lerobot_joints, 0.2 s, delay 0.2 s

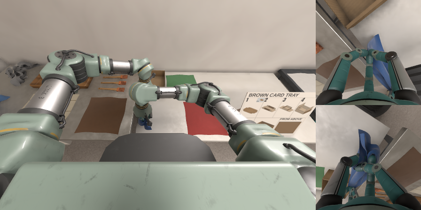R joints 64 4 -85 105 104 -117 51, 365 85 933, 0 7 -100, 8 99 7, 15, tips 0 -6 142, -24 -14 127, 13 2 132. L joints 86 18 -108 86 -125 87 -49, 541 85 932, 8 8 -99, -8 -99 -8, 0, tips 0 8 145, 6 -6 145, -6 0 142. Torso joints 472. Base. Head 0 57. Camera 97 2 1495, 54 0 -84, 0 -100 0
{"right_j1.pos": 64.0, "right_j2.pos": 3.8, "right_j3.pos": -85.2, "right_j4.pos": 104.7, "right_j5.pos": 103.7, "right_j6.pos": -116.7, "right_j7.pos": 51.3, "right_grip.pos": 10, "right_thumb_x.pos": 0.0, "right_thumb_y.pos": -5.5, "right_thumb_z.pos": 141.7, "right_index_x.pos": -23.8, "right_index_y.pos": -14.1, "right_index_z.pos": 126.6, "right_middle_x.pos": 12.5, "right_middle_y.pos": 1.8, "right_middle_z.pos": 132.4, "left_j1.pos": 85.8, "left_j2.pos": 17.7, "left_j3.pos": -107.8, "left_j4.pos": 86.1, "left_j5.pos": -125.0, "left_j6.pos": 87.1, "left_j7.pos": -48.6, "left_grip.pos": 0, "left_thumb_x.pos": 0.0, "left_thumb_y.pos": 7.9, "left_thumb_z.pos": 144.6, "left_index_x.pos": 6.4, "left_index_y.pos": -5.8, "left_index_z.pos": 144.8, "left_middle_x.pos": -5.6, "left_middle_y.pos": 0.2, "left_middle_z.pos": 142.1, "t1.pos": 472.4, "forward.pos": 0.0, "left.pos": 0.0, "turn_left.pos": 0.0, "pan.pos": -0.1, "tilt.pos": 56.9}

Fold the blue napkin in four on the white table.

{"right_j1.pos": 54.7, "right_j2.pos": 12.0, "right_j3.pos": -80.8, "right_j4.pos": 109.6, "right_j5.pos": 92.5, "right_j6.pos": -110.2, "right_j7.pos": 41.4, "right_grip.pos": 15, "right_thumb_x.pos": 0.0, "right_thumb_y.pos": 8.0, "right_thumb_z.pos": 132.4, "right_index_x.pos": -26.4, "right_index_y.pos": -14.9, "right_index_z.pos": 124.9, "right_middle_x.pos": 15.8, "right_middle_y.pos": -9.0, "right_middle_z.pos": 126.5, "left_j1.pos": 83.5, "left_j2.pos": 8.6, "left_j3.pos": -112.4, "left_j4.pos": 79.3, "left_j5.pos": -129.1, "left_j6.pos": 89.1, "left_j7.pos": -45.6, "left_grip.pos": 19, "left_thumb_x.pos": 0.0, "left_thumb_y.pos": -14.9, "left_thumb_z.pos": 128.7, "left_index_x.pos": -22.2, "left_index_y.pos": 13.3, "left_index_z.pos": 117.8, "left_middle_x.pos": 20.3, "left_middle_y.pos": 11.8, "left_middle_z.pos": 120.3, "t1.pos": 472.3, "forward.pos": -0.1, "left.pos": 0.0, "turn_left.pos": 0.0, "pan.pos": -0.1, "tilt.pos": 56.9}
